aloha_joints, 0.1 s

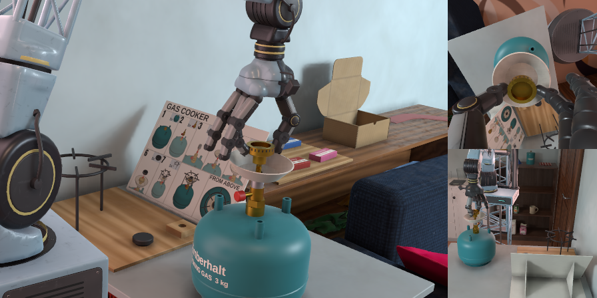R joints -25 18 -20 111 7 54 -165, 625 88 1083, -2 -1 -100, -98 21 1, 51, tips 0 -39 176, 30 94 176, 0 35 178, -30 98 175. Torso joints 501. Camera -215 -838 1454, 60 74 -30, 79 -61 7
[-0.444, 0.306, -0.341, 1.937, 0.120, 0.935, -2.884, 0.34, 0.000, -0.039, 0.176, 0.030, 0.094, 0.176, 0.000, 0.035, 0.178, -0.030, 0.098, 0.175, 0.501]

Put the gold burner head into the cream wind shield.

[-0.440, 0.311, -0.338, 1.943, 0.123, 0.923, -2.886, 0.24, 0.000, -0.024, 0.172, 0.030, 0.094, 0.176, 0.000, 0.012, 0.172, -0.030, 0.099, 0.175, 0.501]
